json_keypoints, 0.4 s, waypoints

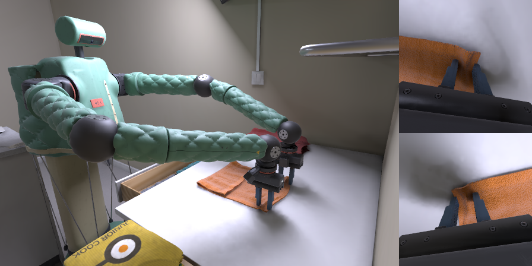R 954 -208 815, 0 1 -100, -93 37 0, 29. L 1033 -19 815, 0 0 -100, 93 -37 0, 29. Base. Camera 966 -914 1285, -31 91 -29, 95 31 -4
{"right": {"points": [954.4, -209.2, 935.2, 977.0, -217.6, 815.1, 931.7, -199.4, 815.2]}, "left": {"points": [1032.8, -18.4, 935.3, 1055.2, -27.6, 815.3, 1010.1, -9.5, 815.3]}, "base": [0.0, 0.0, 0.000]}

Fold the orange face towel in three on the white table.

{"right": {"points": [948.9, -206.3, 931.2, 966.7, -213.2, 811.2, 930.7, -198.8, 811.3]}, "left": {"points": [1026.9, -15.3, 931.3, 1045.0, -22.8, 811.2, 1008.3, -8.0, 811.3]}}
